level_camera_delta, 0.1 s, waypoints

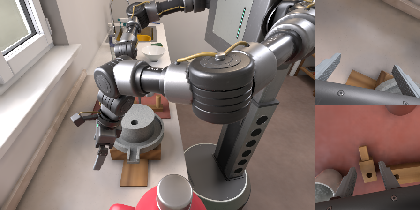R -123 619 815, 1 100 0, 99 -1 12, 48. L -188 486 383, -39 92 -10, -23 0 97, 110. Base. Camera 659, 0 62 79, 100 0 0

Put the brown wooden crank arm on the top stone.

R500508501499499501500 L500500500500501500500 B500500500
